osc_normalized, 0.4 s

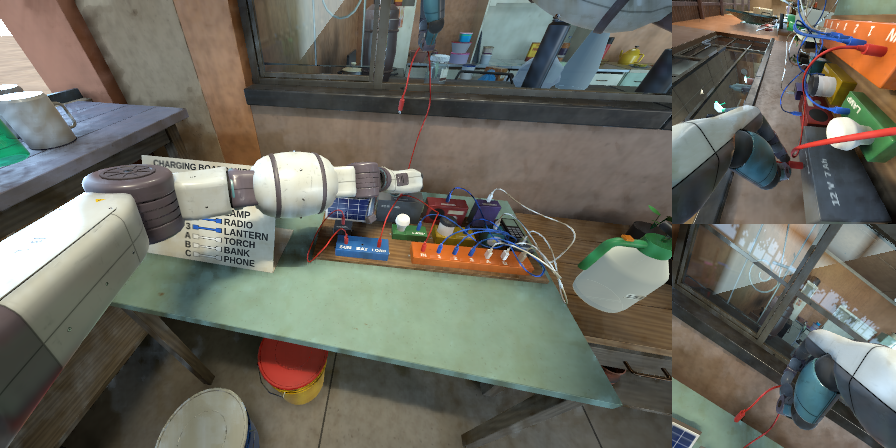R 940 -95 520, 29 -1 -96, 96 1 29, 0, tips 24 48 134, 28 64 136, 9 56 80. L 931 -109 150, 80 -5 -60, -12 96 -25, 0, tips 19 -49 152, 25 -69 155, 9 -56 79. Base. Camera 228 12 584, 75 10 -66, 14 -99 0

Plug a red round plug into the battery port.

[0.000, 0.000, 0.000, 0.000, 0.000, 0.000, 1.00, 0.000, 0.000, 0.000, 0.000, 0.000, 0.000, 0.000, 0.000, 0.000, -0.003, 0.008, -0.028, -0.043, -0.001, 0.001, 1.00, 0.000, 0.000, 0.000, 0.000, 0.000, 0.000, 0.000, 0.000, 0.000, 0.000, 0.000, 0.000]
